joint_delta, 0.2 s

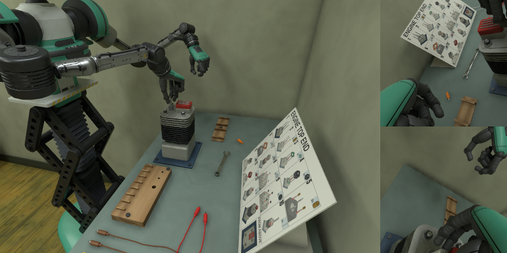R joints 79 27 -86 95 87 -54 -13, 445 67 254, 0 -1 -100, 21 98 -1, 17, tips 14 31 124, 24 63 125, 7 63 125, -10 40 66, -21 40 59. L joints 25 44 -3 101 65 -87 -25, 491 311 278, -1 2 -100, -77 64 2, 10, tips 18 -29 106, 18 -64 108, 7 -44 74, -10 -40 66, -21 -39 59. Torso joints 388. Base. Camera 747 -676 582, -25 83 -49, 96 28 -1

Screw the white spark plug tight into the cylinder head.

R479437546368660381144501t500500500i500500500m500500500r500500499l500499501 L500500500499501500499501t500501500i500500500m500500500r500500500l500500500 B500500500
